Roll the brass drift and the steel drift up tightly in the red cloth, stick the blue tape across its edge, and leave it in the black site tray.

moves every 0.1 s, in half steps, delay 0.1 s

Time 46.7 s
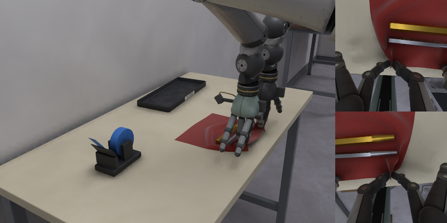C523 R573617499500600500557500582000t500489646i523603629m500506649r477603629e621500534 L551618471500600500557500582000t500510646i523397629m500492649r477398629e515502423

Rt500513494i500494505m500478489r500494505 Lt500486493i500506505m500522489r500506505
Rt500514494i500494505m500478489r500494505 Li500506505m500523488r500506505
Ri500494505r500494505 Li500506505r500506505
Ri500494505r500494505 Li500506505r500506505
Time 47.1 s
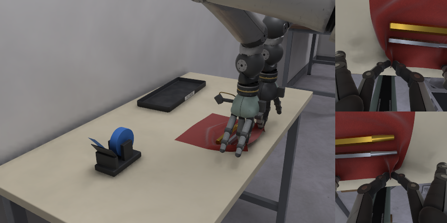C523 R573617499500600500557500582000t500489646i523598633m500506648r477598633e621500533 L551618471500600500557500582000t500510646i523402633m500493649r477402633e515502423

R496488503i500494505r500493505 L496488503i500507505r500506505
R486468508i500494504r500493504 L486468508i500507504r500506504
R475456516r500493504 L477456517
R470456520i500497502r500493504 L470458520i500506503
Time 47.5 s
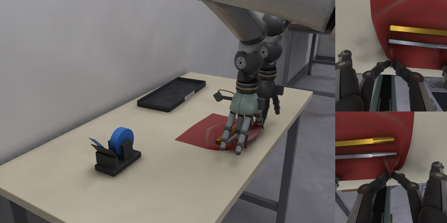C523 R572614500500600500557500582000t500489646i523591639m500506648r477589639e622498533 L550615472500600500557500582000t500510646i523411639m500493649r477410639e515500422

R466466524i500496503r500493504 L464466523i500507504
R458474530r500494503 L459474528i500507504
R457488529i500499501r500496502 L458488530i500506503
R456498530i500502499r500497501 L456498530e506500510
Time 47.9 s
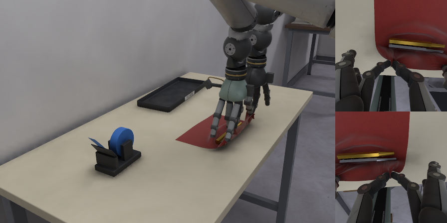C523 R564607506500600500557500582000t500489646i523587641m500506648r477582644e621494532 L542608477500600500557500582000t500510646i523418643m500493649r477415643e515496420

R458512530r500497501 L457510529e507506516
R462522527 L459522528i500502501
R469532522 L469532524
R475542516 L475542516i500501500
